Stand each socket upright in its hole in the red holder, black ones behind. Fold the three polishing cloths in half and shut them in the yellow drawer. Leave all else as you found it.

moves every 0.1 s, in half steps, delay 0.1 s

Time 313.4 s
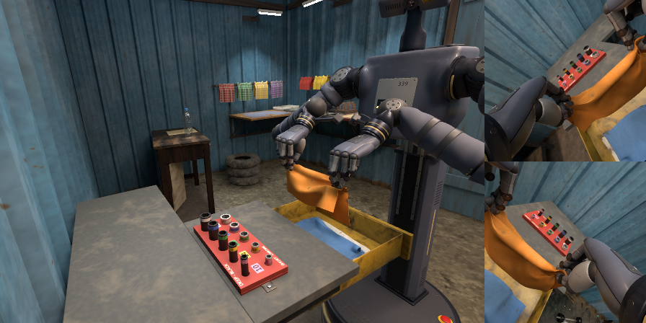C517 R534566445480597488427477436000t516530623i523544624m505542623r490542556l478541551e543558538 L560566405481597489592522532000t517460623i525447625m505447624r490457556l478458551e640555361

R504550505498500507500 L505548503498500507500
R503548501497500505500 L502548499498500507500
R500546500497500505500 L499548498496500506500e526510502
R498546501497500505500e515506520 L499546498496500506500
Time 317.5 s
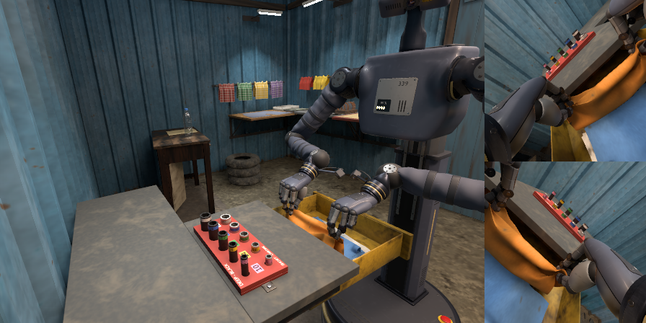C517 R535604445466592480431461439000t516530623i523544624m505542623r490542556l478541551e560567551 L560602406467593481588537529000t517460623i525447625m505447624r490457556l478458551e658566367

R523502513e510502511 L523502513
R522502514e510500511 L523500513
R521502512e510500511 L521502512
R516500509e507500508 L516502509
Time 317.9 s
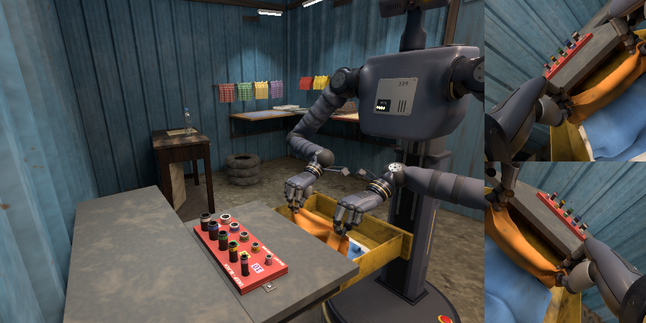C517 R540604448466592480431462439000t516530623i523544624m505542623r490542556l478541551e562568554 L565602409466592481588538529000t517460623i525447625m505447624r490457556l478458551e662567368

R511500507 L510500505
L505500503
hold
hold
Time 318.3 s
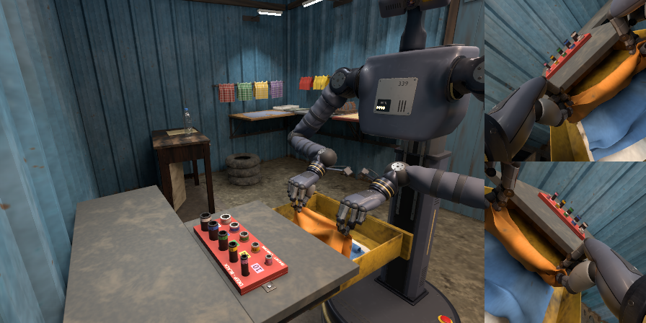C517 R542605450466592480431461439000t516530623i523544624m505542623r490542556l478541551e563568555 L568603410466592481588538529000t517460623i525447625m505447624r490457556l478458551e663567368

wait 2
R503500501 L503500501
R505502503 L505502503
R511504507 L509506503499500498500
R514506510 L513508506
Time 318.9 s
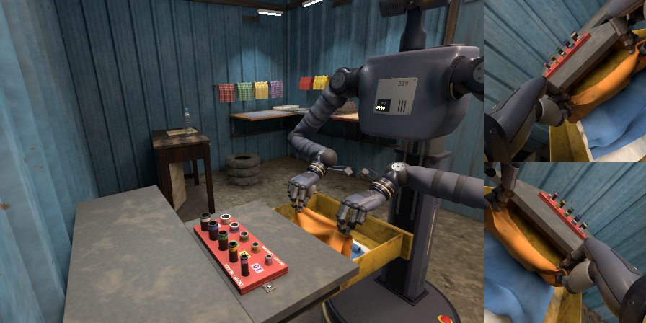C517 R543605450466592480431462439000t516530623i523544624m505542623r490542556l478541551e564568555 L568603410467592481588538529000t517460623i525447625m505447624r490457556l478458551e663567369

R516508511 L515508508
R518508511 L518510509
R518510511 L517514507
R516512509 L515516508
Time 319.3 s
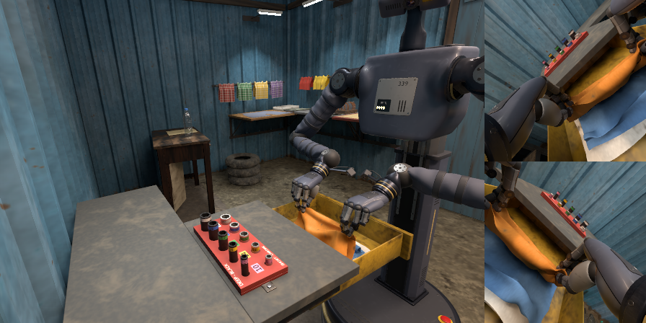C517 R547606452466592480431462439000t516530623i523544624m505542623r490542556l478541551e566568557 L572605412467593481588537529000t517460623i525447625m505447624r490457556l478458551e665568369

R514514510 L513516508
R511512509 L511514507
R508510506 L508510504
R506506504 L505506503
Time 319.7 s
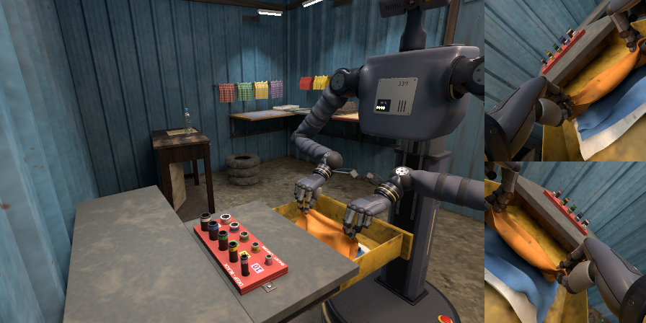C517 R549609454466592480431462439000t516530623i523544624m505542623r490542556l478541551e568569558 L574608414467593481588537529000t517460623i525447625m505447624r490457556l478458551e668569371

hold
L502500499502500499500
R500500500
hold
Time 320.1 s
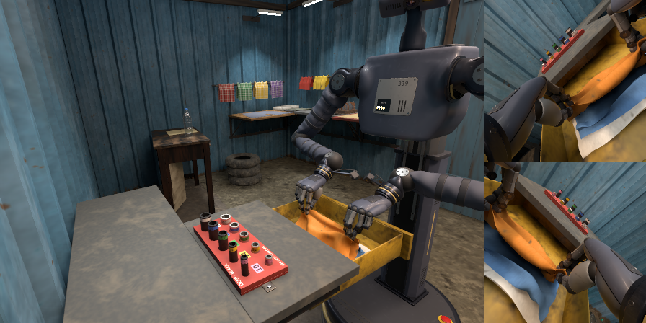C517 R550610454466592480431462439000t516530623i523544624m505542623r490542556l478541551e569569559 L575609414467593482588537530000t517460623i525447625m505447624r490457556l478458551e668569371

hold
L497498499
R497498499 L497494497
R495498497 L492488496
R494496496 L490484495498500501500
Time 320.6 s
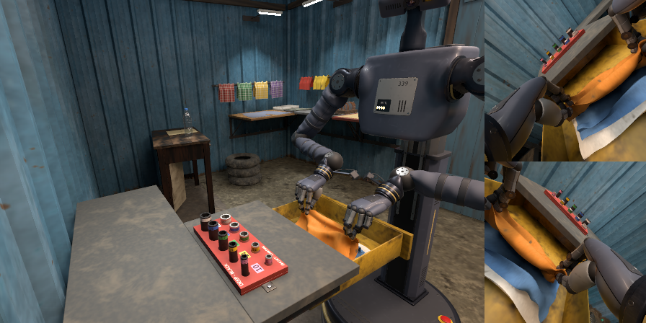C517 R550609454466592480431462439000t516530623i523544624m505542623r490542556l478541551e569569559 L574608414467593482588537530000t517460623i525447625m505447624r490457556l478458551e668569371

R494496496501502502500 L487484494e485496492
R492494496 L487484492
R492494496500500500500 L484488491
R492494494 L482492489
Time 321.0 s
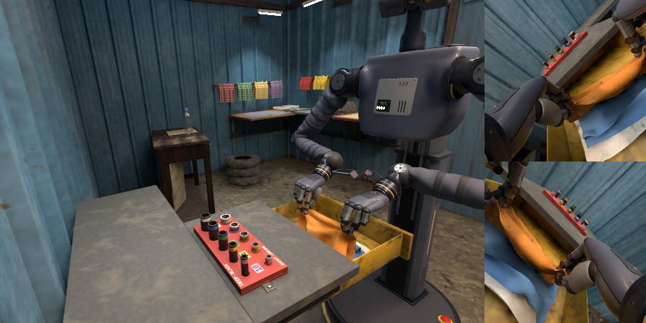C517 R548608453465592481430461440000t516530623i523544624m505542623r490542556l478541551e568569558 L571605412467593481588537529000t517460623i525447625m505447624r490457556l478458551e665568369

R492496494 L480498490
R492498496 L482500489
R495500497 L487508492
R497504499 L492514496
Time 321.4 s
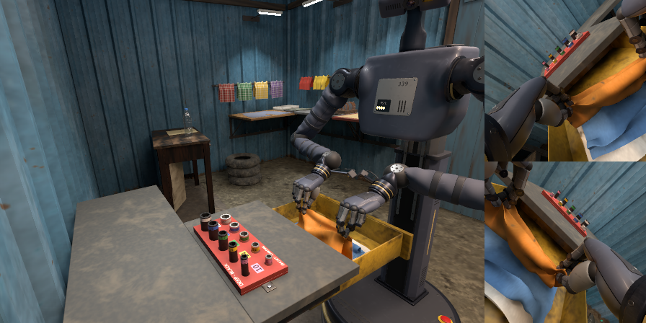C517 R547608452466592481430461439000t516530623i523544624m505542623r490542556l478541551e567569557 L567605410467593481588537529000t517460623i525447625m505447624r490457556l478458551e663568369

Re495496497 L499518498
R501504502 L502516499
L503514501
R501504502 L501510502
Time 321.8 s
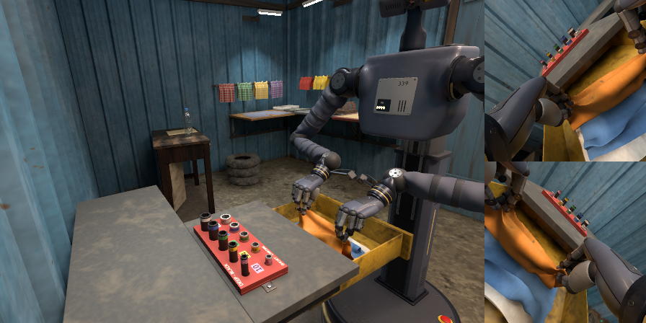C517 R546609452466592481431461439000t516530623i523544624m505542623r490542556l478541551e567569556 L567608410467593481588537529000t517460623i525447625m505447624r490457556l478458551e663568370

L500504500
hold
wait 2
R503500501 L503500501
R505502503 L505502503
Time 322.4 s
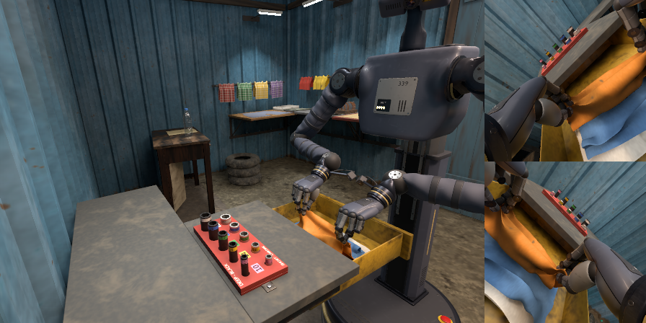C517 R547609452466592481430461439000t516530623i523544624m505542623r490542556l478541551e567569557 L567609410467593481588537529000t517460623i525447625m505447624r490457556l478458551e664568370

R510504505502500499500 L510506505
R513506508501500497500 L515510508501500497500
R513508508 L518512509
R514510510501500497500 L515512508e506500498
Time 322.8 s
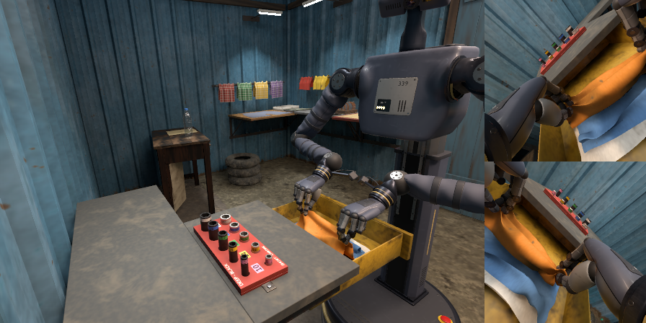C517 R549610453467592481430462439000t516530623i523544624m505542623r490542556l478541551e568569557 L569611411468593482588536530000t517460623i525447625m505447624r490457556l478458551e665569370

R513512508 L515512508502500499500
R513514508 L513514506501500497500
R511516507501498497500 L513514506
R511514507 L513514506
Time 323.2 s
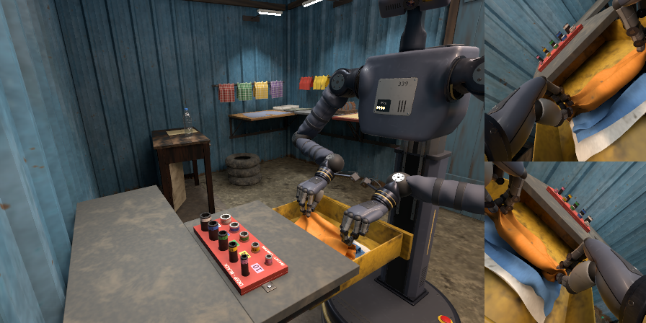C517 R552613455468593482430464439000t516530623i523544624m505542623r490542556l478541551e570569558 L572613413469593482589535530000t517460623i525447625m505447624r490457556l478458551e666569371

R508510506 L510510505502500499500
R506508504 L505508503
L503504501
hold
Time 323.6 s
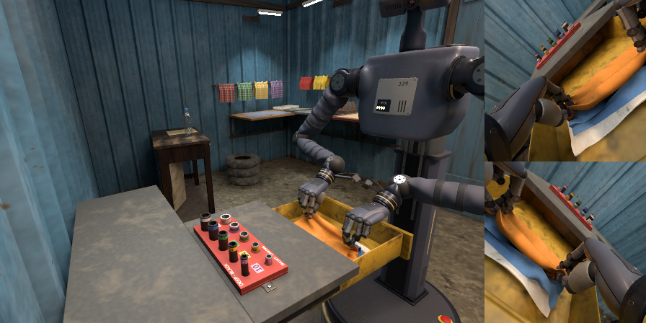C517 R553615456469593482430465438000t516530623i523544624m505542623r490542556l478541551e571569559 L574615414469594483589534530000t517460623i525447625m505447624r490457556l478458551e668569371

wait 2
R500500500501500497500t501514496i498496498m500498498r500501500 L502498499501500497500t500484494i497508497m500505497r500500501
R503498501503500497500t500505499i501509502m501512502r500499502l500499501 L502498499503500495500t499499499i498497500m501495500r500502503l501501503
R505496503504500492500t499494501i502522503m501522503r500498505l501498506 L503498501504500492500t498515501i501484500m501483501r500502505l501503505
R505496503507500489500t499489501i501527502m501525502r500498509l501498505 L505496503505500490500t498521501i500483500m501481501r500502508l500502504
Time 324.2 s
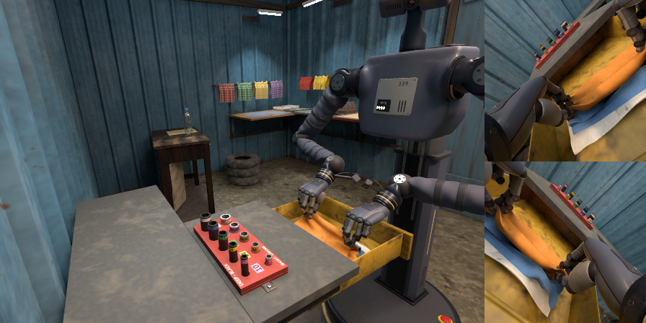C517 R553615456470594483429466438000t516530623i523545624m505545623r490543556l478541551e570569559 L575615414471594484590533530000t517460623i524446626m506445624r490458557l479458552e668569371

R505496503507500489500i500522500m501519500 L508496504506500487500t499521501i500483500m500484501
R508498504506500487500i499514499m501513500l500500502 L508496504506500487500t500510500r500500504l500500502
R508498504506500487500i499505499r500500502l500500502 L506498504506500487500m500498500r500500502
R508496504507500489500 L506498504507500489500
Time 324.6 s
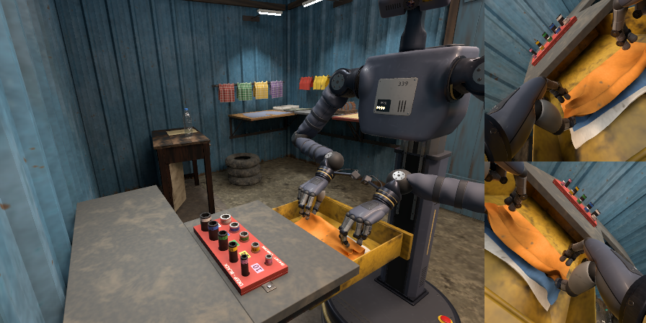C517 R555614457478597487427475437036t515520624i524573626m506571625r490540565l479539557e569569559 L576615415479597488592524532039t515481624i524427626m506426625r490460565l478461556e666569370

R505496503506500492500m500501500l500500502 L503498503506500492500l500500502
R503498501504500492500 L503498501504500494500
Ll500500502
L502498499
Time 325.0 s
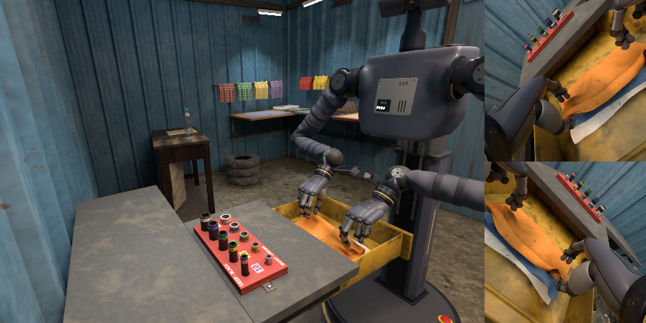C517 R556614458484598491425482436040t515519624i523574625m507574625r490540566l478539559e567569558 L577615416485599492593517532040t515481624i524426625m507426625r490460566l478461558e665568370

hold
hold
R503496501 L501496502499500498500
R503490501502500499500e491496497 L503492501501500497500
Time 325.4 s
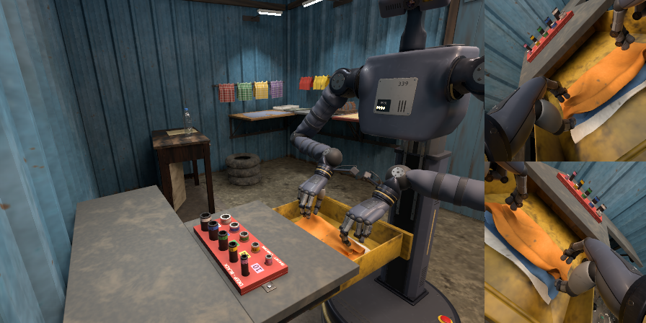C517 R556614458485598491425483436040t515519624i523574625m507574625r490540566l478539559e567569558 L577614415485599492593516532040t515481624i524426625m507426625r490460566l478461559e665568370

R505484503503500497500 L503484503503500497500
R505480503503500495500 L505480503503500495500
R503476503 L505474503
R501470502 L503470501e489494491
